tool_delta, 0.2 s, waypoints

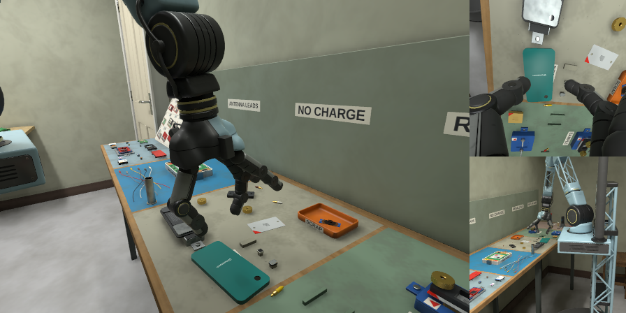R -37 220 396, 10 99 7, 76 -13 64, 54, tips 0 -40 176, 30 125 157, 0 38 178, -30 125 157. Camera 316, -1 28 96, 100 4 0

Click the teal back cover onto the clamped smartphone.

R472495526513527499501t500499500i500500500m500500500r500500501
